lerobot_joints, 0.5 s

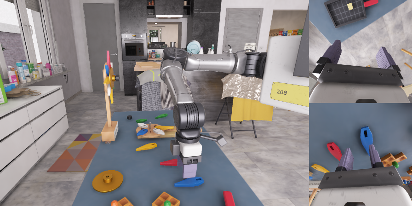R joints 96 25 -115 94 -86 67 -90, 535 -99 803, 0 0 -100, 38 93 0, 44. L joints 87 54 -63 110 -79 96 -10, 488 236 1049, 10 -30 -95, -93 -37 1, 94. Torso joints 221. Base. Camera 857 248 1159, -49 -82 -30, -85 52 -1
{"right_j1.pos": 95.8, "right_j2.pos": 24.7, "right_j3.pos": -115.1, "right_j4.pos": 94.2, "right_j5.pos": -85.9, "right_j6.pos": 67.2, "right_j7.pos": -90.2, "right_grip.pos": 47, "left_j1.pos": 86.9, "left_j2.pos": 53.9, "left_j3.pos": -63.1, "left_j4.pos": 110.2, "left_j5.pos": -78.7, "left_j6.pos": 95.6, "left_j7.pos": -9.8, "left_grip.pos": 100, "t1.pos": 220.8, "forward.pos": 0.0, "left.pos": 0.0, "turn_left.pos": 0.0}

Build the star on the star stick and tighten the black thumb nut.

{"right_j1.pos": 94.9, "right_j2.pos": 21.7, "right_j3.pos": -114.2, "right_j4.pos": 91.3, "right_j5.pos": -85.5, "right_j6.pos": 67.7, "right_j7.pos": -94.0, "right_grip.pos": 47, "left_j1.pos": 86.8, "left_j2.pos": 53.9, "left_j3.pos": -63.1, "left_j4.pos": 110.2, "left_j5.pos": -78.7, "left_j6.pos": 95.5, "left_j7.pos": -9.9, "left_grip.pos": 100, "t1.pos": 220.8, "forward.pos": -0.1, "left.pos": 0.1, "turn_left.pos": 0.0}
